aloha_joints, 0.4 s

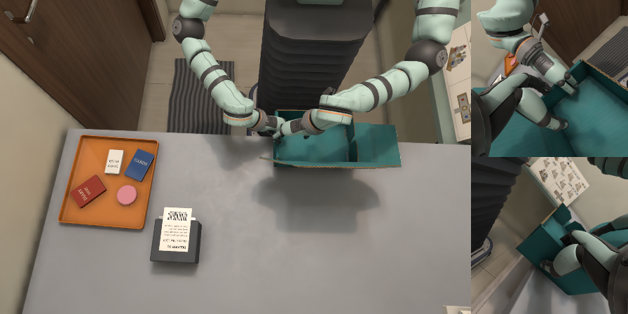R joints 25 34 -35 90 102 -80 -40, 393 -114 881, -1 11 -99, -3 99 11, 3, tips 13 31 102, 17 46 105, 4 47 104. L joints 54 11 -51 75 85 -86 -3, 436 -73 949, -1 16 -99, -6 99 16, 63, tips 13 -1 104, 18 -78 105, 4 -77 105. Torso joints 369. Base. Camera 797 -204 1779, -33 -3 -94, -6 100 -1
[0.938, 0.185, -0.885, 1.304, 1.491, -1.508, -0.052, 0.79, 0.013, -0.001, 0.104, 0.018, -0.078, 0.105, 0.004, -0.077, 0.105, 0.441, 0.591, -0.617, 1.578, 1.774, -1.402, -0.697, 0.04, 0.013, 0.031, 0.102, 0.017, 0.046, 0.105, 0.004, 0.047, 0.104, 0.369, 0.000, 0.000, 0.000]

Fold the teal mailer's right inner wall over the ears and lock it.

[0.921, 0.180, -0.888, 1.280, 1.474, -1.482, -0.087, 0.79, 0.013, -0.001, 0.104, 0.018, -0.078, 0.105, 0.004, -0.077, 0.105, 0.442, 0.587, -0.617, 1.566, 1.772, -1.402, -0.705, 0.00, 0.017, 0.060, 0.087, 0.016, 0.022, 0.091, 0.004, 0.037, 0.099, 0.369, 0.000, 0.000, 0.000]
